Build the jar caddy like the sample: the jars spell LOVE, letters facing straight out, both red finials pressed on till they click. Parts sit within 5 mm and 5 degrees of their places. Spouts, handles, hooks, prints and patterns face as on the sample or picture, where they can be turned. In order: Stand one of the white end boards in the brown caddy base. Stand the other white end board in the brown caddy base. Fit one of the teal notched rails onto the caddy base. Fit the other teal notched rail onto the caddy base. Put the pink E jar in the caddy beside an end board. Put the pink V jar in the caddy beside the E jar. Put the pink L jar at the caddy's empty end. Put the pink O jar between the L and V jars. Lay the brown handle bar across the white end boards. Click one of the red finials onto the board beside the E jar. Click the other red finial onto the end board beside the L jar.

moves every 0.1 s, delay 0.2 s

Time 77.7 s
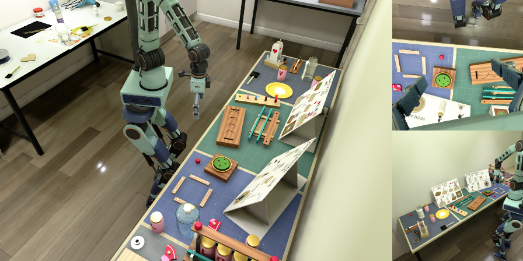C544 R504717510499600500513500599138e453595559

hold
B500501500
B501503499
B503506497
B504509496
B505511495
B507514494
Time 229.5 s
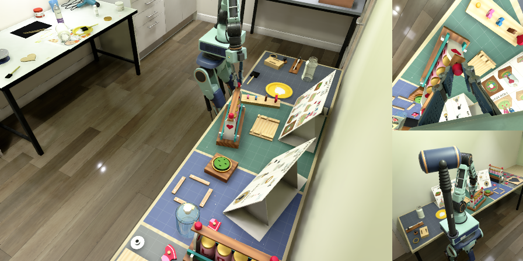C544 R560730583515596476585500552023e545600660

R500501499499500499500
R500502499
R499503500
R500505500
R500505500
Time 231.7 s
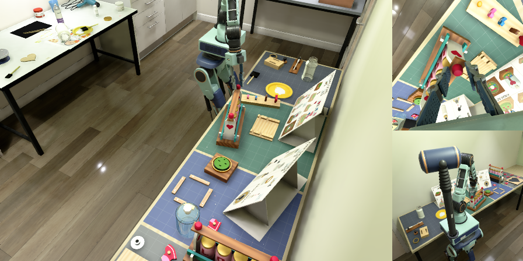C544 R560734583515596476585500552037e544601657

R498460509
R498457514
R499465516
R498475514
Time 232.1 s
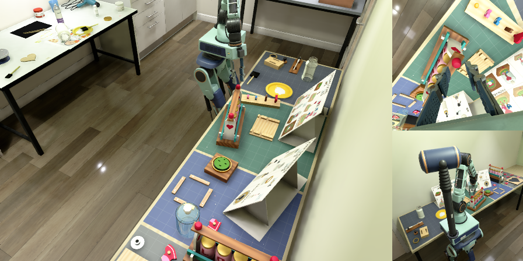C544 R559721585515596475585500552037e548596672

R498486509
hold
R500500500
hold
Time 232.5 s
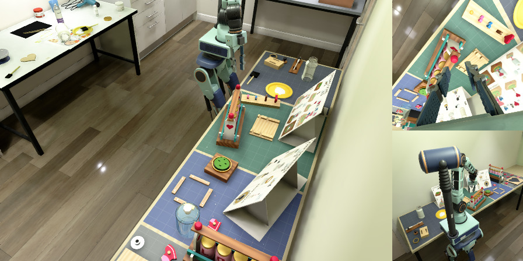C544 R559711591515596475585500552037e550595680

hold
hold
hold
hold
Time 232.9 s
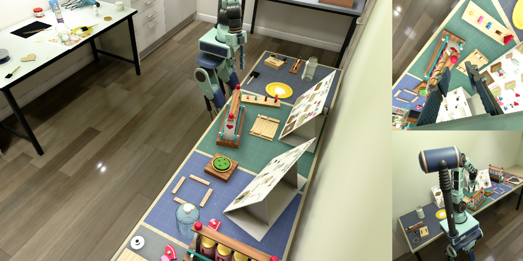C544 R559711590515596476585500552037e550595680

hold
hold
hold
hold
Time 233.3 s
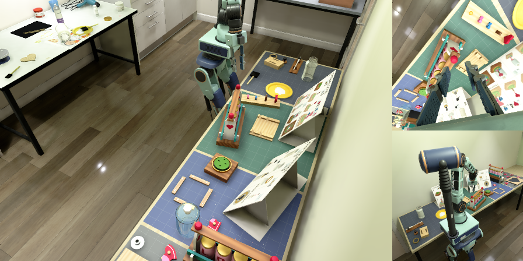C544 R559711590515596476585500552037e550595680

hold
hold
hold
hold
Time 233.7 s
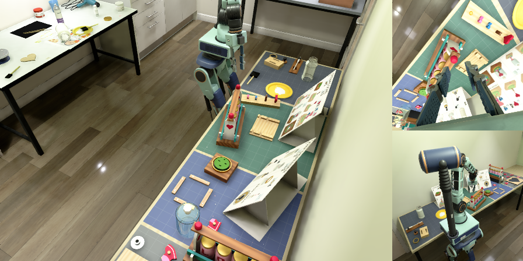C544 R559711590515596476585500552037e550595680

done
